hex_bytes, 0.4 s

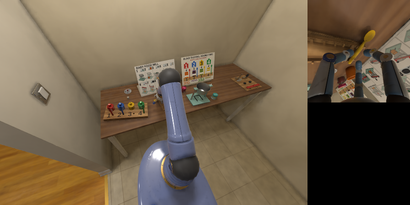R 66 742 679, 1 86 52, -29 -49 82, 29, tips 0 -23 147, 19 11 146, -19 11 147. Base. Head -14 50. Camera 786, 0 77 64, 100 0 0

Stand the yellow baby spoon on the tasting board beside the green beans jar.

7FD801890800800800CB6800800800800800800800800800800800800800800
